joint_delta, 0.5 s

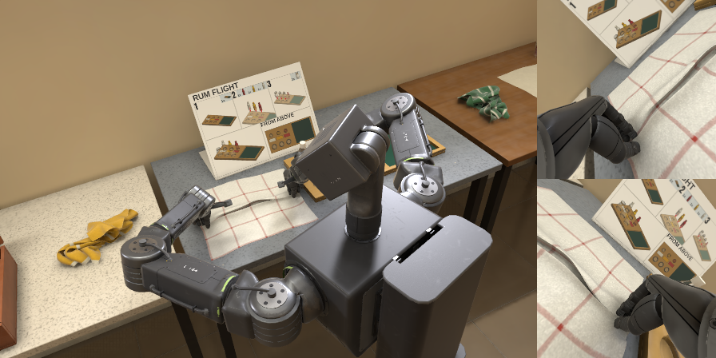R joints 102 49 -122 116 45 -69 102, 525 -219 14, 3 -1 -100, 94 -33 3, 1, tips 12 26 106, 17 38 104, 3 40 106, -11 38 102, -23 40 92. L joints 90 28 -106 87 58 -47 56, 613 56 12, 2 -1 -100, -94 34 -2, 5, tips 12 -21 104, 17 -36 103, 3 -40 104, -10 -38 103, -24 -40 92. Torso joints 637. Base. Camera -339 480 991, 63 -45 -64, -64 -77 -9

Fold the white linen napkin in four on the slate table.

R521509506512519489487499t501516495i500495498m501496498r500500500l500501500 L516507508513512487495495t501488498i499503499m500505500r500500500l500500500 T499 B500500500
